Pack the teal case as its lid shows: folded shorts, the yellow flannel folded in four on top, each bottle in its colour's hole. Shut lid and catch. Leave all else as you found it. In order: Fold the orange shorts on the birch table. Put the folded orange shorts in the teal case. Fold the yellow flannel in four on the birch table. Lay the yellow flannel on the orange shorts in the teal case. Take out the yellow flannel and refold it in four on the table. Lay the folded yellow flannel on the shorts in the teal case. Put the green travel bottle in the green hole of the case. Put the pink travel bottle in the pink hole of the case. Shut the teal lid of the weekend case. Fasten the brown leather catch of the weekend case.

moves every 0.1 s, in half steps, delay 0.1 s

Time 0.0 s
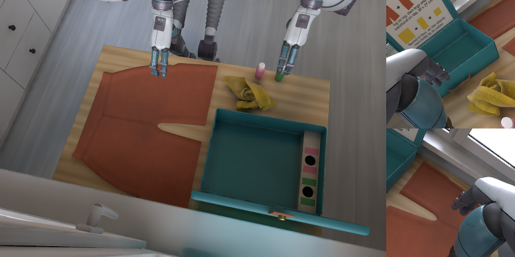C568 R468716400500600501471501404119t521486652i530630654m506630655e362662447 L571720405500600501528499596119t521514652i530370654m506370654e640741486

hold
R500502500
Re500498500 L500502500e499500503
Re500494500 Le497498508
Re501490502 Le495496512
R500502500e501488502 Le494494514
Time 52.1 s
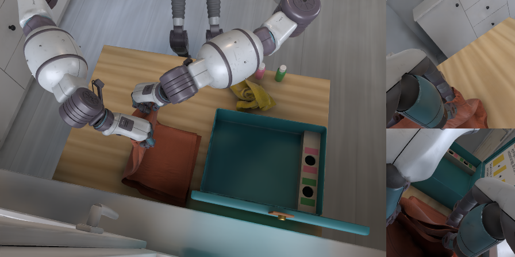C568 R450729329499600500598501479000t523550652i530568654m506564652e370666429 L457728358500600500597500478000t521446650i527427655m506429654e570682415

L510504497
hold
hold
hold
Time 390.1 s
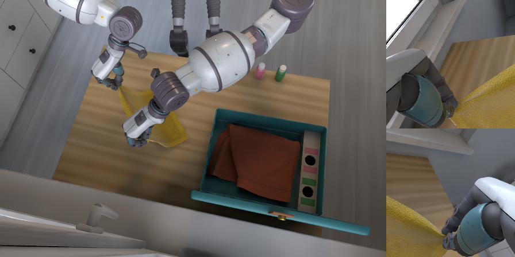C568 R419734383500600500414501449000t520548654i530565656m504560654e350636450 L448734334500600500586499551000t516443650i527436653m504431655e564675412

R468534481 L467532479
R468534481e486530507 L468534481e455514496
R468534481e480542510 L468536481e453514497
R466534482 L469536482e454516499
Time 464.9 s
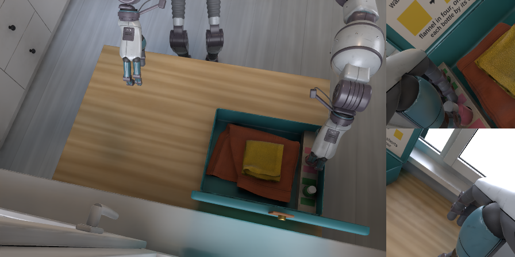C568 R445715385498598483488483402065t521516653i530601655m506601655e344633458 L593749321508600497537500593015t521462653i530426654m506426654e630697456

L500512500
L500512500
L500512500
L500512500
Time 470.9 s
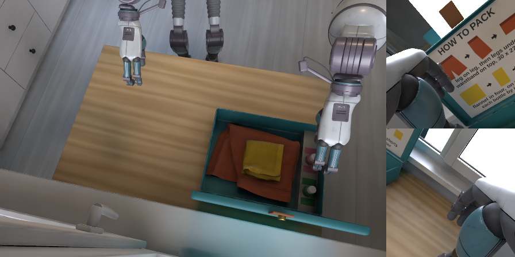C568 R445715385497598483488482402065t521516653i530601655m506601655e344633458 L573687303504596474517525595062t521483653i530401654m506401655e622679442

L482450444486496503500
L481456440487496502500
L481460438487496500500
L481466433488496499500
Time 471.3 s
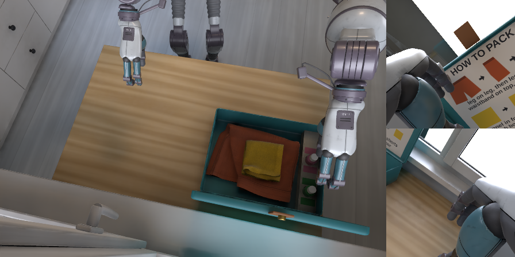C568 R445715385497598483488483402065t521516653i530601655m506601655e344633458 L570678293503594467515533593062t521483653i530401654m506400655e614676434

L482468430489496501500
L481474429491496500500e439468460
L483478428491498500500
L485482427491498500500
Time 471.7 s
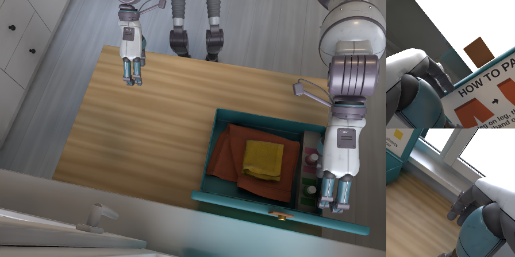C568 R445715385497598483488483402065t521516653i530601655m506601655e344633458 L566671277503592460512539591062t521483653i530401654m506400655e602671426

L485486427491498500500
L487490439493496499500
L491496455
L496498475496498500500
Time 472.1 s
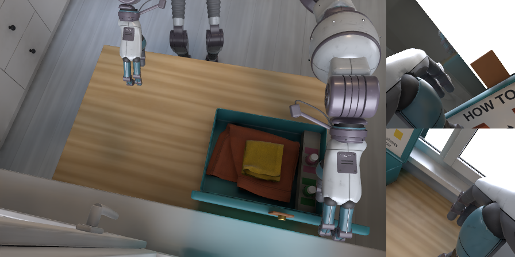C568 R445715384497598483488483402065t521516653i530601655m506601655e344633458 L563668263503590457510543590062t521483653i530401654m506400655e586664418

hold
hold
hold
L500502500
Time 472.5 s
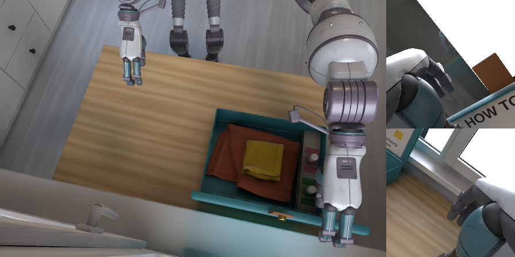C568 R445715385498598483488482402065t521516653i530601655m506601655e344633458 L563668261503589455510544589062t521483653i530401654m506400655e582662417

hold
hold
L499500498
hold
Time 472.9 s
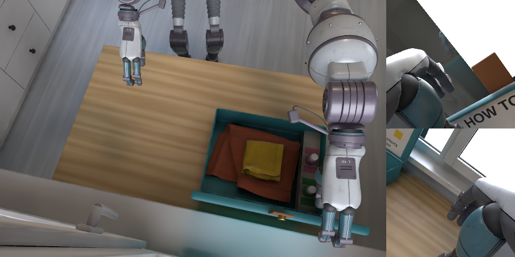C568 R445715385498598483488483402065t521516653i530601655m506601655e344633458 L562668261503589455510544589062t521483653i530401654m506400655e582663417

hold
hold
L500508500
L500516500
L500528500
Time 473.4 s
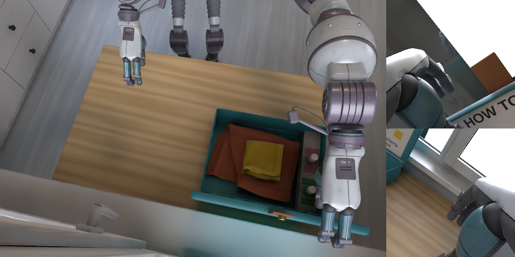C568 R445715385498598483488483402065t521516653i530601655m506601655e344633458 L562669261503589455510544589062t521483653i530401654m506400655e582663417

L501532502
L499536503
L499534503502502499500
L500536504
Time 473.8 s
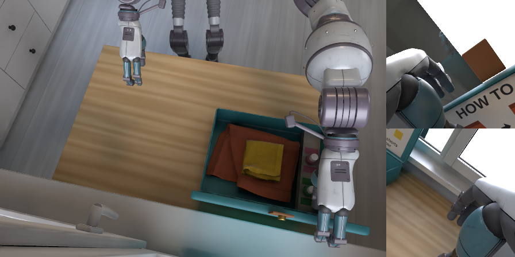C568 R445715385498598483488483402065t521516653i530601655m506601655e344633458 L562676261504589455510544589062t521483653i530401654m506400655e584667417

L500532504500500500500
L501530506
L500522504
L502510504
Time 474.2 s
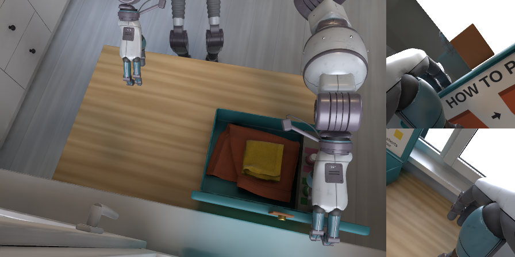C568 R445715385498598483488483402065t521516653i530601655m506601655e344633458 L562682262504590456510544589062t521483653i530401654m506400655e586672418

hold
hold
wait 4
L502500499
hold
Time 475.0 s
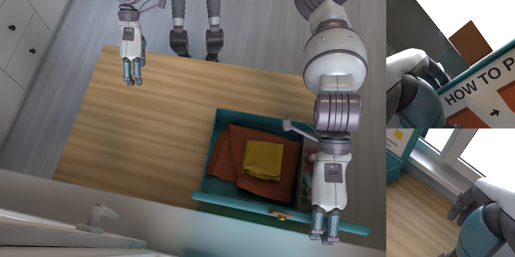C568 R445715385498598483488483402065t521516653i530601655m506601655e344633458 L563683263504590456510544589062t521483653i530401654m506400655e586673419

hold
hold
L502498504m500501500e509494504
L502498508
L502496513t500499500
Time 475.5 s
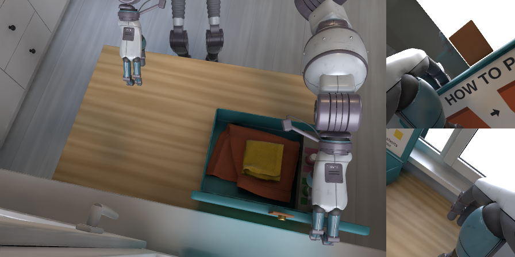C568 R445715385498598483488483402065t521516653i530601655m506601655e344633458 L563683263504590456510544589062t521483653i530401654m506400655e587672419

L500500513i500501500
L504498512t500495500i500503500m500502500
L503498510t500498500i500502500
L502498513t500497500m500501500
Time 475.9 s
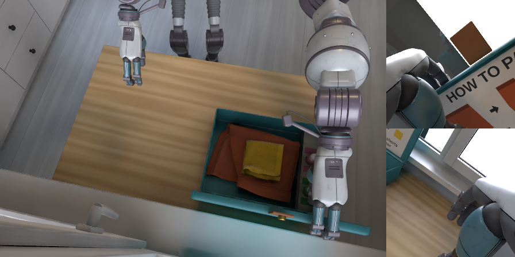C568 R445715385498598483488483402065t521516653i530601655m506601655e344633458 L563682265504590456510544589060t521482653i530401654m506401655e590673420

L502498513t500501500
L502498513t500499500i499500500m500501500
L502498513t500498500i499502500
L502498513t500494500i500504500m500502500
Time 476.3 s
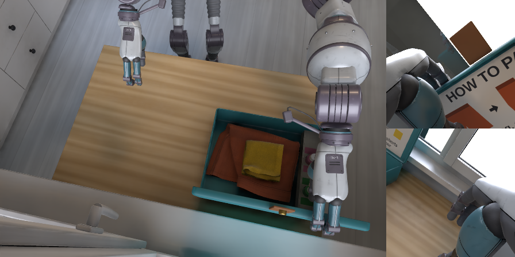C568 R445715385498598483488483402065t521516653i530601655m506601655e344633458 L564682268504590456510544589058t521480653i530402654m506402655e593674422

L504498512498500501500t501490499i500507500m500504499
L504498512t501491498i500507499
L504500512t500504500i500501500m500501500
L502500513t499506501
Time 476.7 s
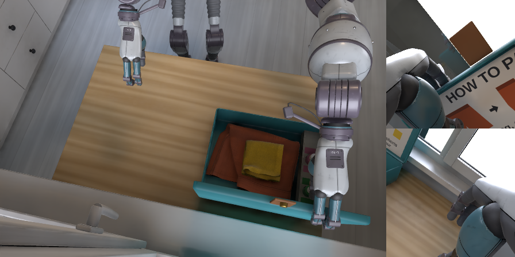C568 R445715385498598483488483402065t521516653i530601655m506601655e344633458 L564681270504589455510545589045t522472652i530407654m506406654e596675424

L502500513t499507501
L502500513
L502500513497502499500m500501500
L502500513
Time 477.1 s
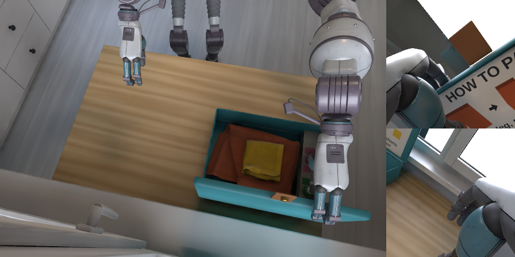C568 R445715385498598483488483402065t521516653i530601655m506601655e344633458 L565681272503589455510545589052t521478653i530405655m506405655e599677425

L504500512
L502498513t500499500
L502500513i500501500
L504500512
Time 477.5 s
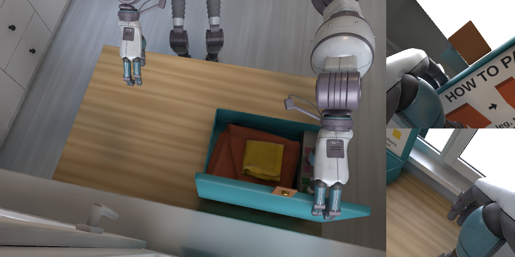C568 R445715385498598483488483402065t521516653i530601655m506601655e344633458 L565681275503589454511546588052t521478653i530405655m506406655e602678427

L504500512
L504500512i500501500
L502500513m499501500
L502500513498500501500
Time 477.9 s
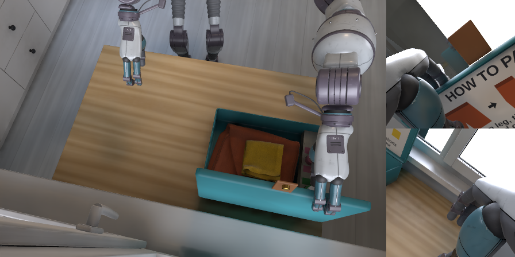C568 R445715385498598483488483402065t521516653i530601655m506601655e344633458 L566681277504589454511546588051t521477653i530406655m506406655e604679429

L502500513
L502500513m500501500
L502500513
L504500512e514500509
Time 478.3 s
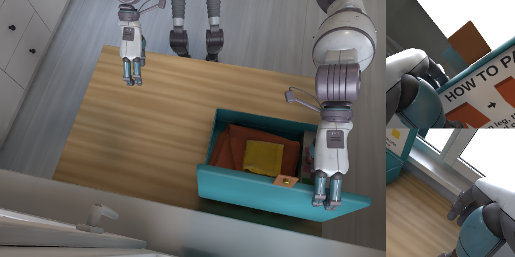C568 R445715385498598483488483402065t521516653i530601655m506601655e344633458 L566681280503588453511547588051t521477653i530406655m505406655e607680430

L502500513e514500509
L502500513m501502499e514500509
L502500513e512502510
L504500512e512502510
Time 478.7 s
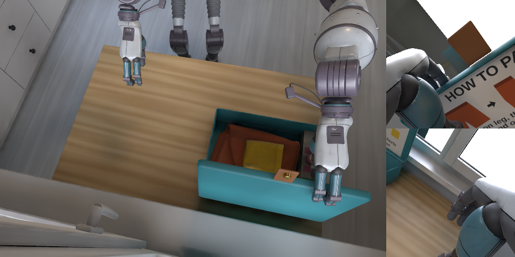C568 R445715385498598483488483402065t521516653i530601655m506601655e344633458 L567681282503588453511547588051t521477653i530406655m505406655e609680432

L504500512498500501500m500501500
L502502513
L502502513
L504500512
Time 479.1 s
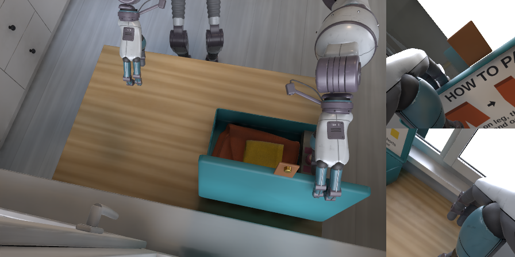C568 R445715385498598483488483402065t521516653i530601655m506601655e344633458 L567681285503588452511547587050t521477653i530406655m506407654e612681434

L504500512
L501500511
L501502511
L502502513m500499500
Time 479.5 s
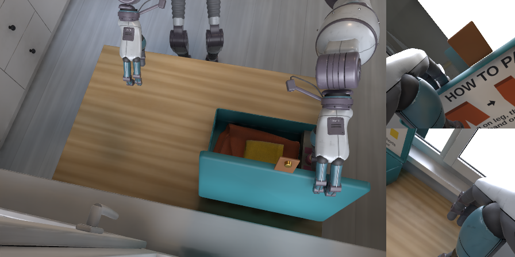C568 R445715385498598483488483402065t521516653i530601655m506601655e344633458 L568681287503588452511547587050t521477653i530406655m506407654e614682436

L502502513
L504502512
L504502512498500501500
L502502513
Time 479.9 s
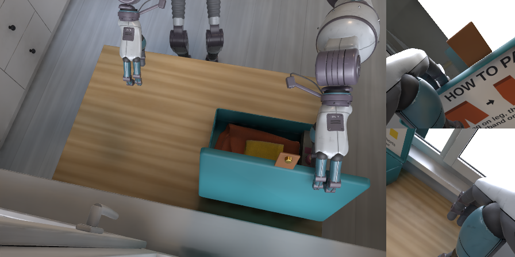C568 R445715385498598483488483402065t521516653i530601655m506601655e344633458 L568682289503588452511547587051t521477653i530406655m506406654e616683437

L502504513
L502502513
L502502513
L502502513
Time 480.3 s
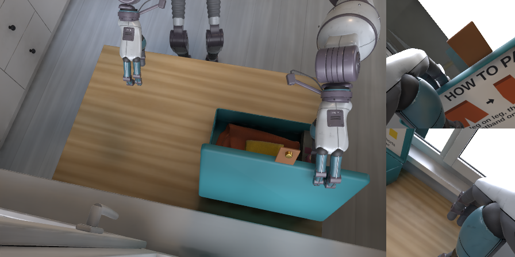C568 R445715385498598483488483402065t521516653i530601655m506601655e344633458 L569682292503587451510548587051t521477653i530406655m506406654e618684439

L504504512
L503504510
L502504508
hold
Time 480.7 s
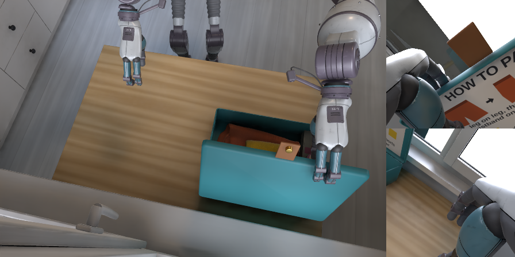C568 R445715385498598483488483402065t521516653i530601655m506601655e344633458 L569682294503587451510548587051t521477653i530406655m506406654e620685441

hold
hold
L502502508497500499500
L504504521
L507510532497500499500t500496500i500502500m500501500e528506528
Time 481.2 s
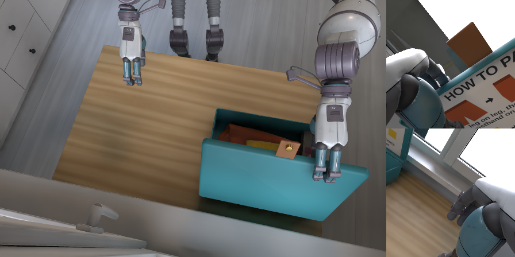C568 R445715384498598483488483402065t521516653i530601655m506601655e344633458 L569683295503587451510549587051t521477653i530406655m506406654e621685442

L509512540496500502500t500493500i500505500m500502500e533508535
L508518546496500502500t501491499i500506499m500503499e536514540
L508520546496500502500t500502500i500499500m500501500
R500500500 L509520543496500500500i500497500
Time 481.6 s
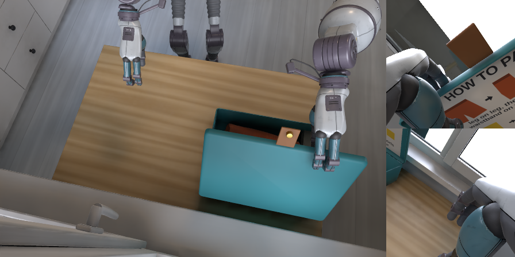C568 R445715385498598483488483402065t521516653i530601655m506601655e344633458 L571685303503586448510551585042t522472653i530411654m506408654e627688449

L509520543496500500500
L510522542496500500500
L509524540494500501500
L508528541t500499500
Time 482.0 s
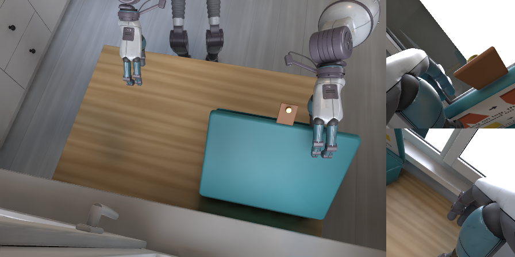C568 R445715385498598483488483402065t521516653i530601655m506601655e344633458 L573689312503584445510554583048t521476653i530408654m506408654e633691457

L508528541496500500500
L507526539494500501500i500501500
L508530538492502502500m500501500e526510545
L508532537492502502500t500496500i500502500e526510545
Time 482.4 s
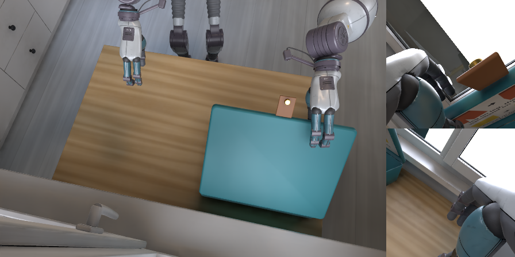C568 R445715385498598483488483402065t521516653i530601655m506601655e344633458 L574694319503582442510557581048t521476653i530408654m506408654e638695466

L508532537492500502500t500493499i500503500m500502500e523512544
L505536536492500502500t500499500i500500501m500500501
L507532535489500501500t500502500i500499500
L507538535491500500500m500499500
